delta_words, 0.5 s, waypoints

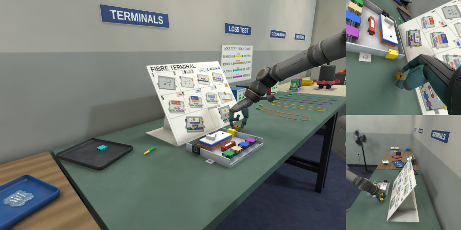R 252 268 752, 0 100 0, -100 0 6, 11, tips 13 24 104, 13 58 105, 5 37 59. Base. Camera 292, -1 27 96, 100 5 0

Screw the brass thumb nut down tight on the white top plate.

R left 42 up 60 near 45 ccw 10 close 11t501505499i500494498m500500496 B499500500
